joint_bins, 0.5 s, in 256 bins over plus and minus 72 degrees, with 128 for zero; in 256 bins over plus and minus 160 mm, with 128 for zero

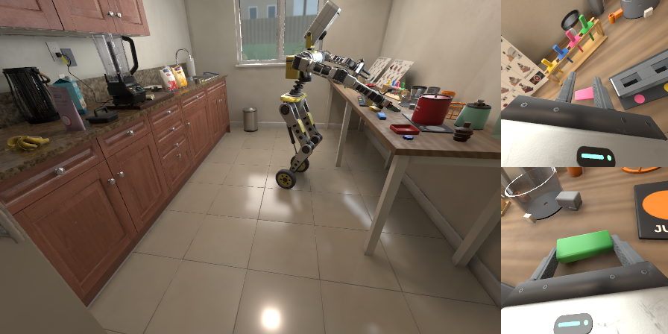R joints 75 4 -112 47 18 -9 -98, 680 45 818, 71 50 -49, 56 -83 -2, 94. L joints 90 104 -101 131 -151 46 21, 429 445 980, 82 21 -53, -21 -75 -63, 32. Torso joints 385. Base. Camera 665 -1787 1247, -49 71 -50, 84 55 -4

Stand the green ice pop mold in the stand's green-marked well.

128 128 128 128 128 128 128 255 128 128 128 128 128 128 128 75 128 128 128 128
